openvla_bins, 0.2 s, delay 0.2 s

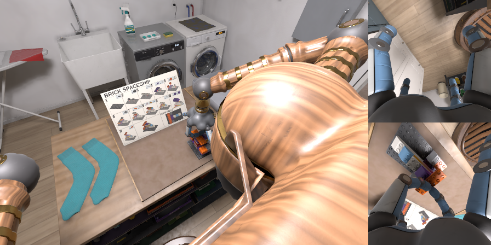R 74 62 847, 0 66 75, -87 37 -32, 0, tips 0 -8 163, 142 0 161, 0 11 163, -146 0 158. L -706 476 377, 0 66 75, 65 -57 51, 195, tips 0 110 179, 110 0 179, 0 -110 179, -110 0 179. Base. Head -50 48. Camera 1665, 0 -66 -75

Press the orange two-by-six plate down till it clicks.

128 132 132 128 128 128 0 128 130 127 124 128 131 128 127 126 132 128 131 128 128 128 128 128 128 255 128 128 128 128 128 128 128 128 128 128 128 128 128 128 128 128 128
